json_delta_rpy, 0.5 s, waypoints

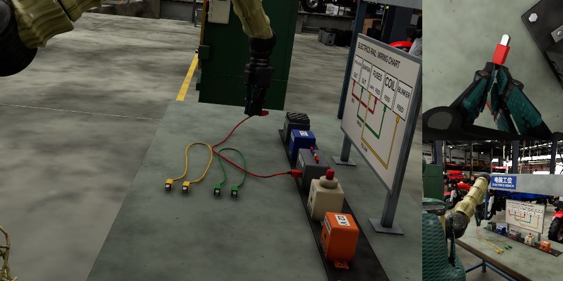R 763 -634 76, -2 0 -100, -60 -80 1, 7. Camera -773 -1000 477, 90 29 -32, 34 -94 9

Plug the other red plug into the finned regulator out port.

{"arm": {"position": {"x": -47.1, "y": -11.8, "z": 0.6}, "rotation": {"roll": -29.6, "pitch": 20.2, "yaw": -32.9}, "grip": 0.00}}
